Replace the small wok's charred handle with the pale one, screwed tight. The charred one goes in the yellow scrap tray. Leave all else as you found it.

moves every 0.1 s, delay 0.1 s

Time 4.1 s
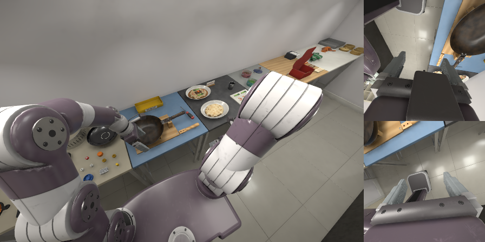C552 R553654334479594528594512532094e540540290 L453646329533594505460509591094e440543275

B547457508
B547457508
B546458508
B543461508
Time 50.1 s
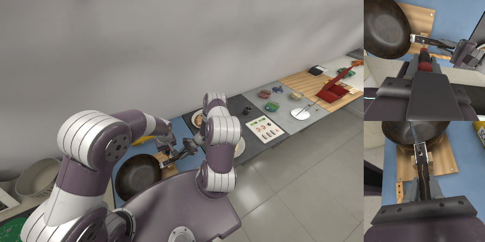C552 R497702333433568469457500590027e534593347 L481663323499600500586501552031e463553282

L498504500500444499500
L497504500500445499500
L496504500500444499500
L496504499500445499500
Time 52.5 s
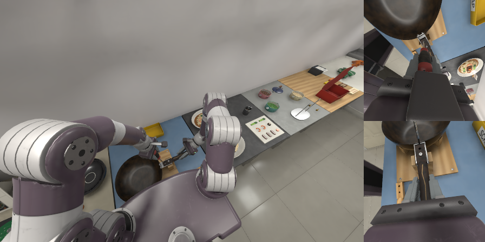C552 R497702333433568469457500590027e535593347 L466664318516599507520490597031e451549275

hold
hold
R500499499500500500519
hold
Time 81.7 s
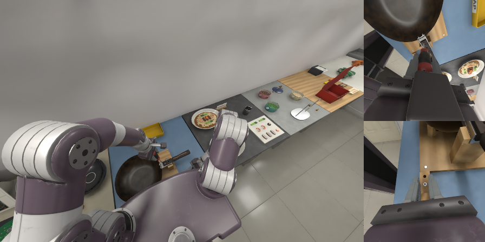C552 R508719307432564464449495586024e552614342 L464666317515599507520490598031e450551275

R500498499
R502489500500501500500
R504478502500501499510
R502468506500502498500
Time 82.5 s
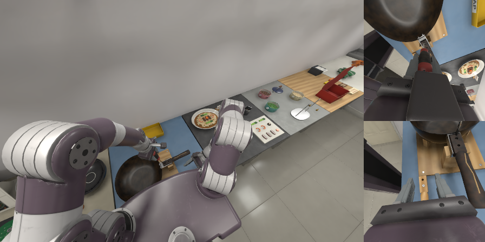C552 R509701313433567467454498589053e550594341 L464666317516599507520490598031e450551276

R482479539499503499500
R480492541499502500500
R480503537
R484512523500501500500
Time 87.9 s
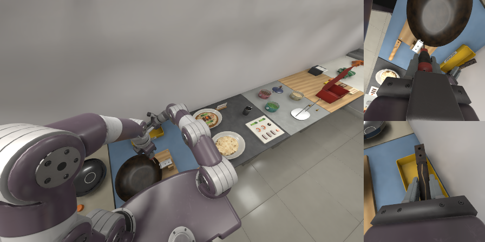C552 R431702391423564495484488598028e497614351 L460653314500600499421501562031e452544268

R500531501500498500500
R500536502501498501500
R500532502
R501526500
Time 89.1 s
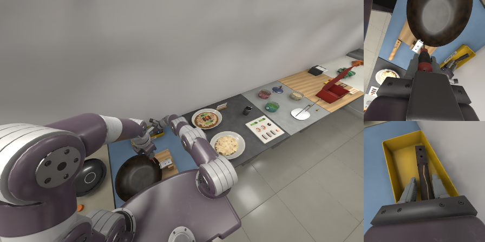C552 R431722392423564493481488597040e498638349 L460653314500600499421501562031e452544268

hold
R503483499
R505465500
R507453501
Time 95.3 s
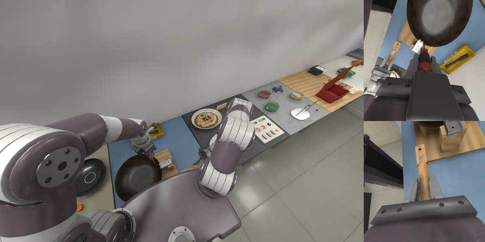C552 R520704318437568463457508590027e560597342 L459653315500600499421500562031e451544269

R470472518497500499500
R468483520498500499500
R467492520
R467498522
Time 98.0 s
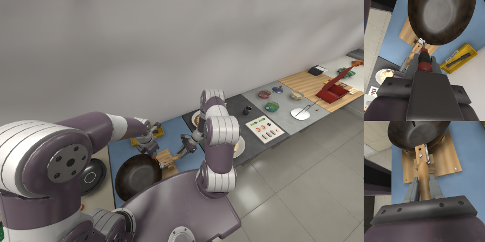C552 R496698333438569461458513590027e532589348 L464654317500600499421500562031e453545271

R500506499 L523507509
R500506499 L521507508
L518508507
L515509506
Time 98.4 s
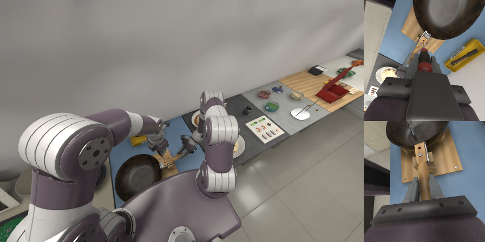C552 R496701333438568461458513590027e531592348 L473657321500600499421500562031e458548277

L509506502
hold
hold
hold
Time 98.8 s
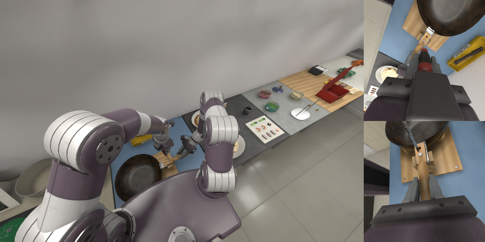C552 R496701333438569461458513590027e531592348 L478660323500600499421500562031e461551279

hold
L499499499
hold
hold
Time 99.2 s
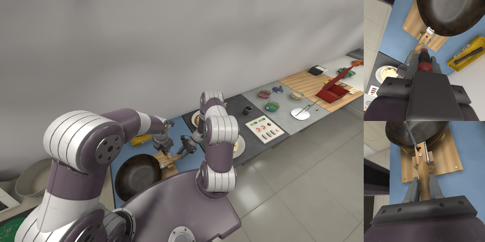C552 R496701333438568461458513590027e531592348 L478660323500600499421500562031e461551280

L499499498
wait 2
R499500499501500499500 L499500499501521500500
R499499499501500498500 L499502499501543500500
R499499498501500497500 L499502499500551500500
R499499498502500497500 L500502500500550500500
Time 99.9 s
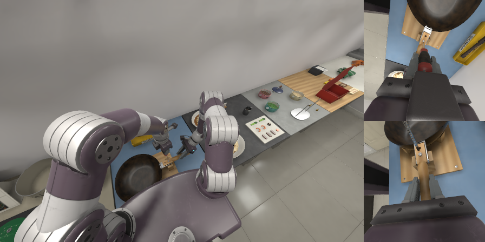C552 R496701333440570461458513590027e531591348 L477661323500600500444500583031e461551280

L501501500500550500500
L501501500500551500500
L502501500500551500500
L502502500501547500500
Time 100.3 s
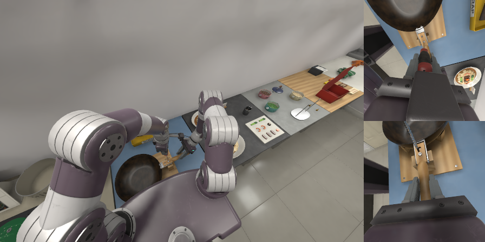C552 R496701333441572463458512590027e530590348 L478662324500600500517500599031e461552281

L501506499501529500500
L500509498500514500500
L500506498500525500500
R500499499 L501503498500544500500
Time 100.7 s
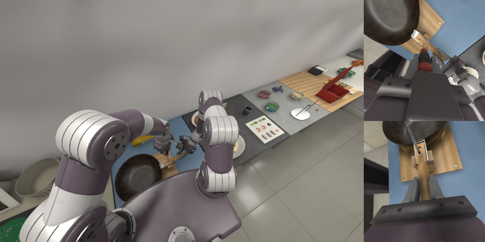C552 R496701333441572463458513590027e530590348 L479664324500600500560500580031e462553282

L501503498500554500500
L501503497500556500500
L501503496500556500500
L501503495500556500500
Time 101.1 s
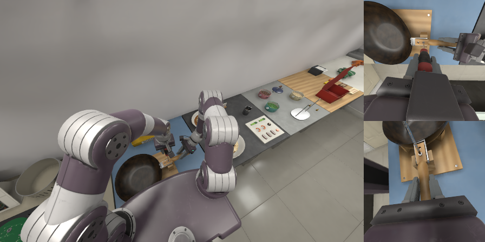C552 R496701333441572463458513590027e530590348 L479664324500600500598500519031e463553282

L500503495500556500500
L499503495500556500500
L499503495499555501500
L498503496499555501500
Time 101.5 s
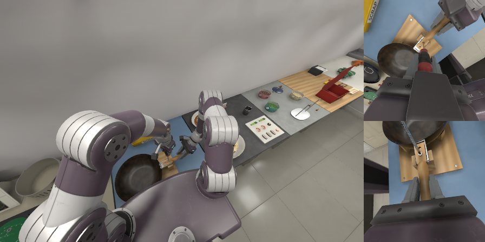C552 R496701333441572463458513590027e530590348 L480664323501600501580500439031e463553282

L497503496500556501500
L497503496500556501500
L496503496500556501500
L496503497501556501500
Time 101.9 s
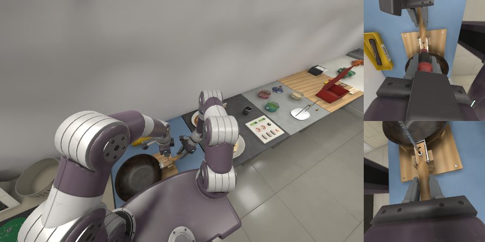C552 R496701333441572463458512590027e530590348 L480664322501600500509500400031e462553281

L495503497501556501500
L495503498501555501500
L496503499501555501500
L496503500501556501500
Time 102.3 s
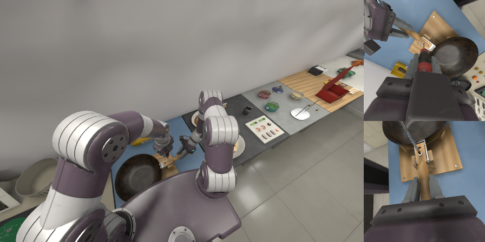C552 R496701333441572463458512590027e530590348 L479664322501600500432500427031e462552281

L497503500500556501500
L497502500500552501500
L497497499500530500500
L498492498501502500500
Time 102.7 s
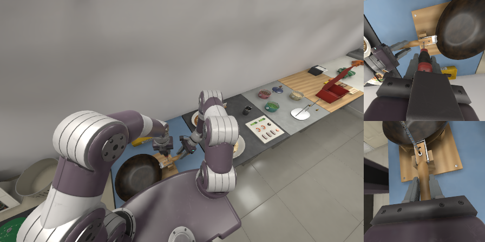C552 R496701333441572463458513590027e530590348 L478664322500600500400500500031e462552281

L500492497501474500500
L501496496500453500500
L502499497500444500500
L502499498500442500500
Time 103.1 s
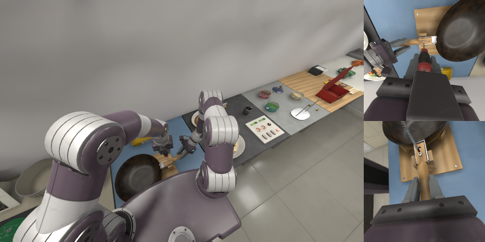C552 R496701333441572463458513590027e530590347 L478662321500600500404500470031e461551279

L502499499500442499500
L502499499500443499500
L502499499500442500500
L502499499499442500500
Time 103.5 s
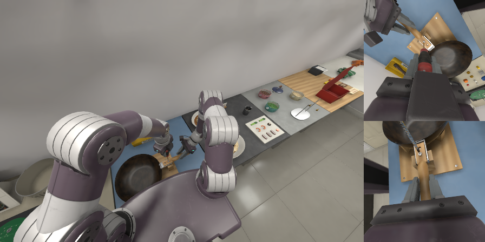C552 R496701333441572463458513590027e530590347 L479662321500600500461500408031e462551279

L501499500500442499500
L501500501500442499500
L500500501500442500500
L500499501500442500500
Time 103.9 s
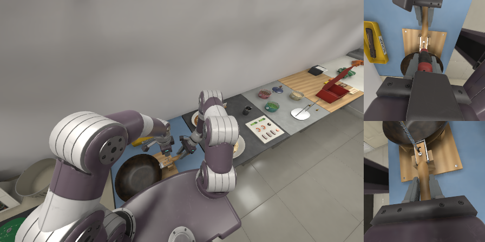C552 R496701333441572463458513590027e530590348 L480662322500600500545500411031e462552280

L500498501500442499500
L499499500500442499500
L498499500500442500500
L498499501500442500500
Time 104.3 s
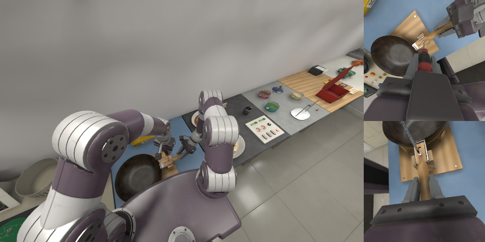C552 R496701333441572463458513590027e530590347 L480662323500600500597500478031e462552281

L497499501500442499500
L497499500500442499500
L497499498500442500500
L497499498500442500500
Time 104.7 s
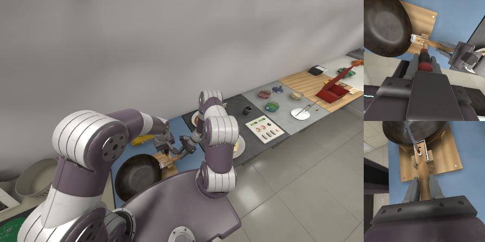C552 R496701333441572463458513590027e530590347 L479662324501600500580500560031e462552281

L497499498500442500500
L497499498500446500500
L498499498501466500500
hold
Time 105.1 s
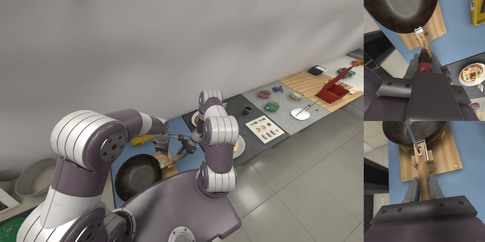C552 R496701333441572463458513590027e530590347 L478662324500600500508500600031e461552281

L500499498500498500500
hold
L499500499
L499505499
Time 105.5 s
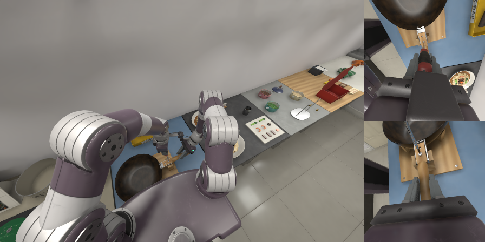C552 R496701333441572463458513590027e530590348 L478662324500600500497500600031e461552281

L499509499500504500500
L500506499500524500500
L501503500501546500500
L502503499501557500500
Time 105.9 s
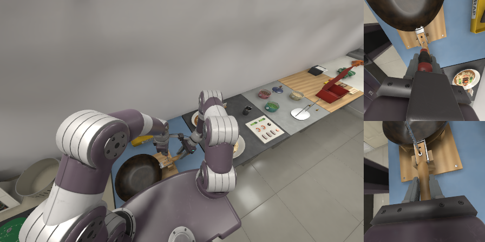C552 R496701333441572463458513590027e530590348 L478665324500600500512500599031e462553283

L502503499501559500500
L502503498500560500500
L502503497500560500500
L502503496500559500500
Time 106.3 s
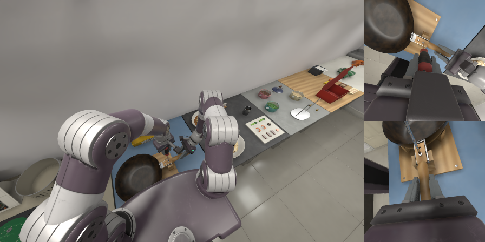C552 R496701333441572463458513590027e530590348 L479665325500600500583500556031e462553283

L502503495500559500500
L501503495500559500500
L500503495500559500500
L499503495500560501500
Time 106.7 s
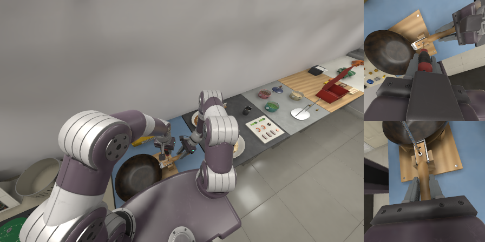C552 R496701333441572463458513590027e530590348 L480665324500600500596500472031e463553282

L498503495500560501500
L497503495500559501500
L497503495500559501500
L496503496500559502500
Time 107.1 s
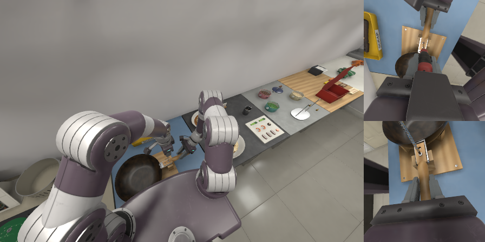C552 R496701333441572463458512590027e530590348 L480665323501600500539500408031e462553282

L495503496500560502500
L495503497501560501500
L495503498500559501500
L496503499500559501500
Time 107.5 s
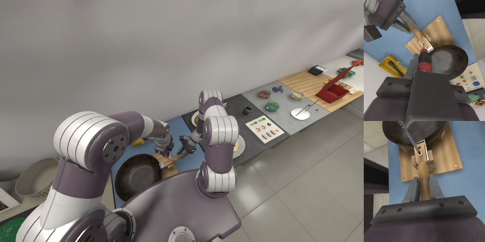C552 R496701333441572463458512590027e530590348 L479665322501600500453500412031e462553281

L496503499501559501500
L496503500501559501500
L496502500500555501500
L497497499500532500500
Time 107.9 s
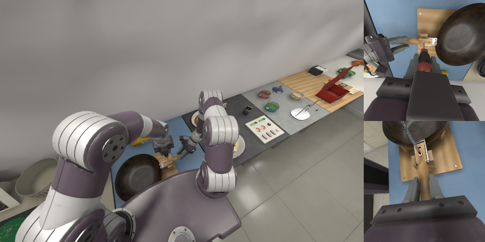C552 R496701333441572463458512590027e530590348 L478665322500600500402500479031e462553281

L498492498500504500500
L500492497500475501500
L501496496500453500500
L502499497500444500500
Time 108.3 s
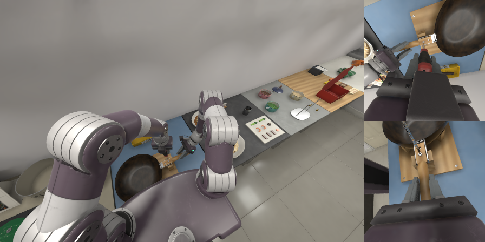C552 R496701333441572463458513590027e530590347 L478663322500600500400500490031e461551280

L502499498500442500500
L502499499500442500500
L502499499500443500500
L502499499500443500500
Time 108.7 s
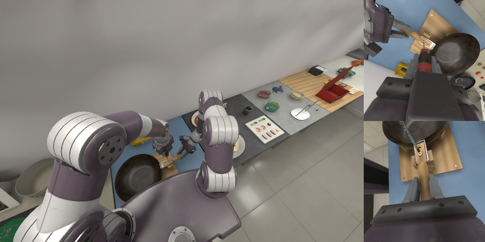C552 R496701333441572463458513590027e530590347 L479663322500600500442500418031e462552280

L502499499500442499500
L502499500500442499500
L501499501500442500500
L500499501500442500500
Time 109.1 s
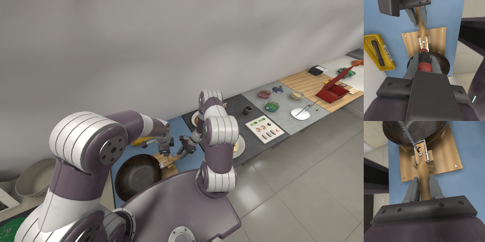C552 R496701333441572463458513590027e530590348 L480662322500600500525500403031e462552280

L500500501500442499500
L500499501500442499500
L499499501500442500500
L498499501500442500500
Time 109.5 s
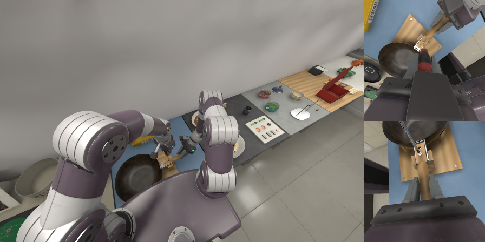C552 R496701333441572463458513590027e530590347 L480663323500600500590499457031e462552281

L498499501500442500500
L497499500500442500500
L497499500501442499500
L497499499501442499500
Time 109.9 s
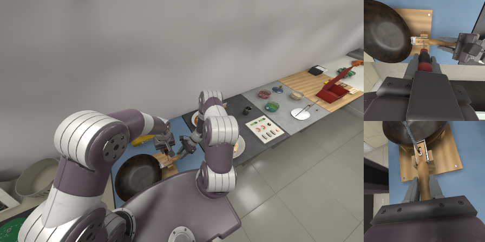C552 R496701333441572463458513590027e530590347 L479663324500600499591500541031e462552281

L496499498500442500500
L496499497500442500500
L497499498500446500500
L499499498500466500500
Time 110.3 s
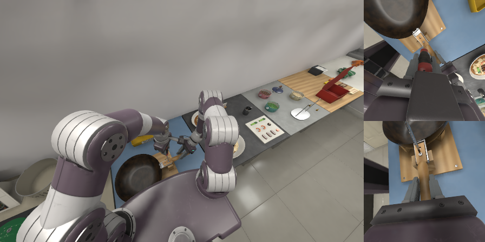C552 R496701333441572463458513590027e530590347 L478663324500600500527500596031e461552281

hold
hold
L499499498500500500500
L499500498
L499505499
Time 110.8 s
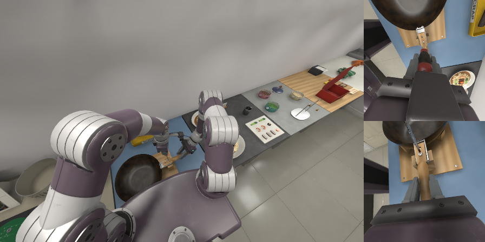C552 R496701333441572463458513590027e530590347 L478663324500600500497500600031e461552281

L500509499500504500500
L501506499500524500500
L501502499501546500500
L502503499501557500500
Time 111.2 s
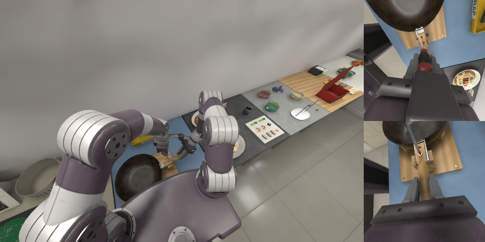C552 R496701333441572463458513590027e530590348 L478665324500600499512501599031e462553283

L502503499500559500500
L502503498500560500500
L502503497500560500500
L502503497500560500500
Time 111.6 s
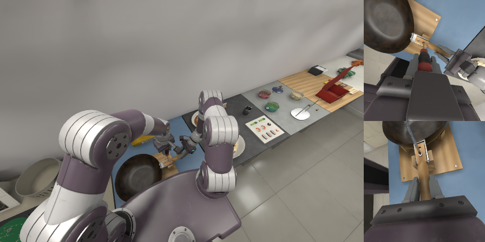C552 R496701333441572463458513590027e530590348 L479665324500600500583500556031e462554283

L501503496500559500500
L501503495500559500500
L500503495500559500500
L499502495499559501500
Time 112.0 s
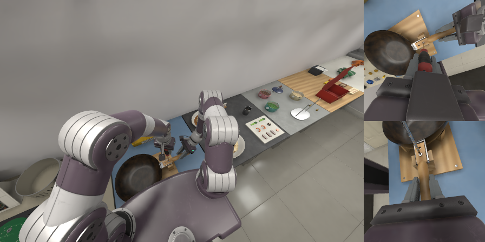C552 R496701333441572463458513590027e530590348 L480665324500600501596500471031e463553282

L498502495499560501500
L498502495500560501500
L497503495500559501500
L496503496500559501500
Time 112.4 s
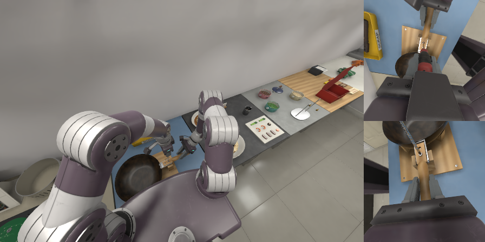C552 R496701333441572463458513590027e530590348 L480665322501600500538500408031e462553281

L496503497500559501500
L496503497501559501500
L495503498501559501500
L495502499501560501500
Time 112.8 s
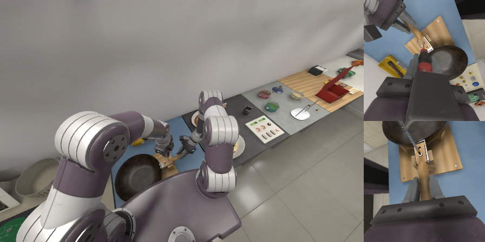C552 R496701333441572463458512590027e530590348 L479665322501600500454500411031e462553281

L495503500501560501500
L496503500501560501500
L497502500500555501500
L498497499500532501500
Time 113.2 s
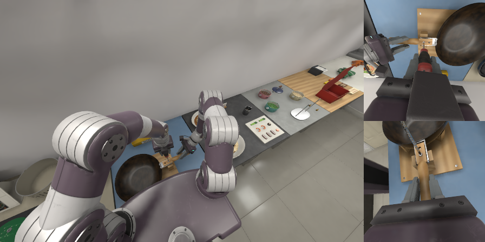C552 R496701333441572463458512590027e530590348 L478665322501600500402501480031e461553281

L498492498500503501500
L500492498501474500500
L501496497501453500500
L502498496500444500500
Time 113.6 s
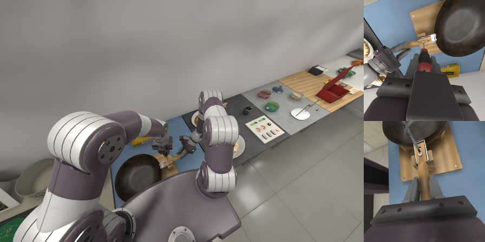C552 R496701333441572463458513590027e530590347 L477663322500600500400500490031e461552280

L502499497499443499500
L502499499500442499500
L502499499500442500500
L502499499500442500500
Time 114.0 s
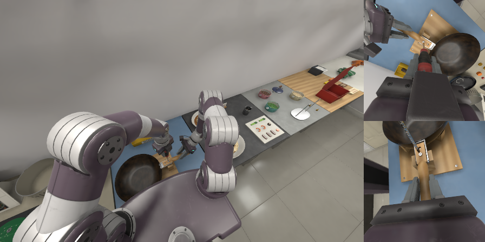C552 R496701333441572463458513590027e530590348 L478663321500600500442500419031e461552280

L502499500500442500500
L502499500500442499500
L501499501500442499500
L500499501500442500500
